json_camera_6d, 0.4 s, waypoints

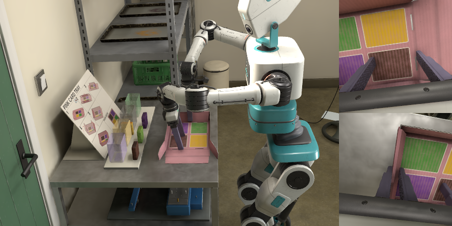R 102 22 2057, 7 89 45, -9 46 -89, 17. L 54 124 1890, 27 86 43, -9 47 -88, 104. Base. Camera 1003, -7 -88 -46
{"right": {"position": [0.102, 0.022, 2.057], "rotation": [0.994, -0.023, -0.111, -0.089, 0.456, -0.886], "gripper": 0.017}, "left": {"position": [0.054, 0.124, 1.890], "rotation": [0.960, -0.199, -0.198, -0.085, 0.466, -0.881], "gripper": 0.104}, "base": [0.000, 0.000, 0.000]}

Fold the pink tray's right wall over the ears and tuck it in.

{"right": {"position": [0.102, 0.020, 2.062], "rotation": [0.994, -0.022, -0.111, -0.088, 0.463, -0.882], "gripper": 0.000}, "left": {"position": [0.056, 0.132, 1.894], "rotation": [0.956, -0.208, -0.205, -0.089, 0.463, -0.882], "gripper": 0.104}, "base": [0.000, 0.000, 0.000]}
